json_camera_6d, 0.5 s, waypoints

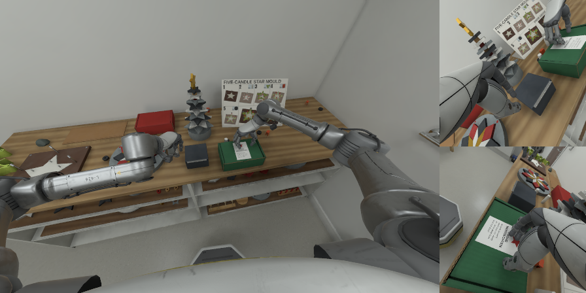R 140 -8 794, 10 70 70, -99 10 3, 49, tips 13 18 134, 24 84 135, 6 82 134, -12 84 131. L -183 24 658, 5 53 84, -32 81 -49, 5, tips 16 -36 134, 17 -66 136, 7 -47 81, -11 -43 71. Base. Head -6 50. Camera 697, 0 -64 -77
{"right": {"position": [0.140, -0.008, 0.794], "rotation": [0.046, 0.702, -0.710, -0.994, 0.101, 0.035], "gripper": 0.049, "thumb": [0.013, 0.018, 0.134], "index": [0.024, 0.084, 0.135], "middle": [0.006, 0.082, 0.134], "ring": [-0.012, 0.084, 0.131]}, "left": {"position": [-0.183, 0.024, 0.658], "rotation": [0.947, 0.245, -0.208, -0.317, 0.810, -0.493], "gripper": 0.005, "thumb": [0.016, -0.036, 0.134], "index": [0.017, -0.066, 0.136], "middle": [0.007, -0.047, 0.081], "ring": [-0.011, -0.043, 0.071]}, "base": [0.000, 0.000, 0.000], "head": [-0.110, 0.872]}

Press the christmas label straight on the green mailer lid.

{"right": {"position": [0.110, -0.047, 0.783], "rotation": [0.049, 0.719, -0.693, -0.996, 0.086, 0.019], "gripper": 0.048, "thumb": [0.013, 0.019, 0.134], "index": [0.024, 0.083, 0.135], "middle": [0.006, 0.083, 0.135], "ring": [-0.011, 0.084, 0.131]}, "left": {"position": [-0.183, 0.023, 0.660], "rotation": [0.947, 0.244, -0.208, -0.317, 0.809, -0.494], "gripper": 0.004, "thumb": [0.016, -0.036, 0.134], "index": [0.017, -0.066, 0.136], "middle": [0.007, -0.047, 0.081], "ring": [-0.011, -0.043, 0.071]}, "base": [0.000, 0.000, 0.000], "head": [-0.111, 0.870]}
